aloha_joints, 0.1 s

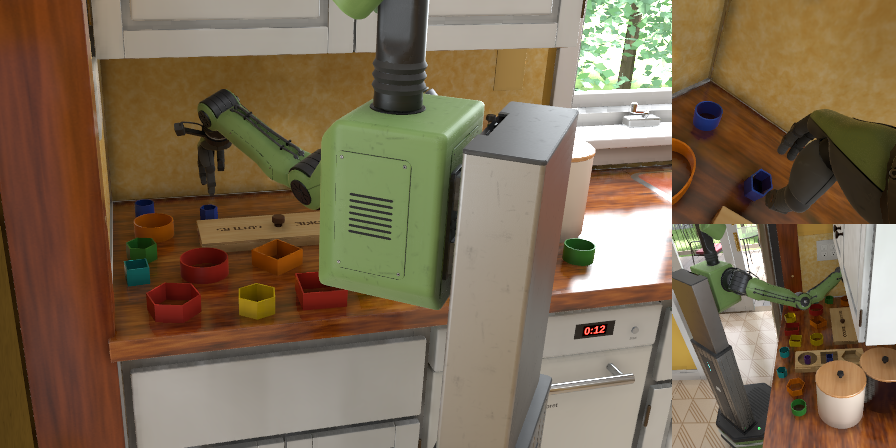R joints 49 30 59 -80 33, 649 -499 89, 0 0 -100, 62 -78 0, 49, tips 15 15 125, 24 78 125, 6 79 125, -10 40 66. Torso joints 750. Base. Camera -263 917 710, 36 -85 -39, -92 -40 2
[0.854, 0.528, 1.038, -1.401, 0.580, 0.51, 0.015, 0.015, 0.125, 0.024, 0.078, 0.125, 0.006, 0.079, 0.125, -0.010, 0.040, 0.066, 0.750, 0.000, 0.000, 0.000]

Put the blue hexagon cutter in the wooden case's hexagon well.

[0.837, 0.516, 1.002, -1.346, 0.581, 0.51, 0.015, 0.015, 0.125, 0.024, 0.079, 0.125, 0.006, 0.079, 0.125, -0.010, 0.040, 0.066, 0.750, 0.000, 0.000, 0.000]
